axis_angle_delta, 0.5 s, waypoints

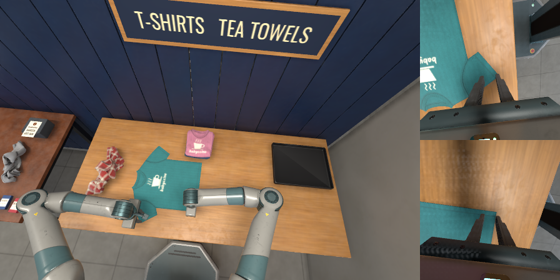R 453 -52 836, 0 0 -100, -100 -1 0, 33. L 371 226 838, 0 0 -100, -100 -1 0, 33. Base. Camera 286 -121 1970, 47 2 -88, 11 -99 4

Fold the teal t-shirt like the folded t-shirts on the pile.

right position: 0.1 0.1 -2.3; gripper: 3.6
left position: 0.1 0.2 -2.2; gripper: 3.6
base: 0.0 0.0 0.0
